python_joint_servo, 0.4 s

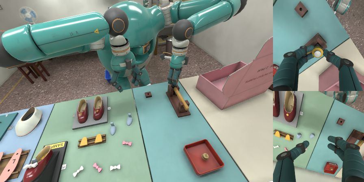R joints 124 89 -69 136 112 -92 -15, 368 -214 181, -1 0 -100, -2 100 0, 50, tips 0 -34 145, 12 33 147, -12 33 146. L joints 127 50 -82 119 -82 83 -152, 407 25 106, 1 -1 -100, -38 92 -1, 20, tips 0 18 145, 12 -19 146, -12 -18 146. Torso joints 308. Base. Camera 727 -362 507, -65 33 -69, 54 84 -10
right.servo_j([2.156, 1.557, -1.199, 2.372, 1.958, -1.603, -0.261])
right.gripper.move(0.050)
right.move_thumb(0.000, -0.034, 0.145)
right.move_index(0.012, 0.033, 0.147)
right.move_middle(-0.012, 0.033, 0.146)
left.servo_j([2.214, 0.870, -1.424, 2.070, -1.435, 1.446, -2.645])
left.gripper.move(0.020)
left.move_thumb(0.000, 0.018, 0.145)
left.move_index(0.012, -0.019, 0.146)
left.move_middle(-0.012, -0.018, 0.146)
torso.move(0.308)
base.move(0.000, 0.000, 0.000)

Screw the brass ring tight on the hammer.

right.servo_j([2.159, 1.558, -1.197, 2.370, 1.961, -1.605, -0.260])
left.servo_j([2.201, 0.873, -1.410, 2.070, -1.441, 1.455, -2.947])
left.gripper.move(0.030)
left.move_thumb(0.000, 0.024, 0.145)
left.move_index(0.012, -0.025, 0.146)
left.move_middle(-0.012, -0.024, 0.146)
torso.move(0.307)
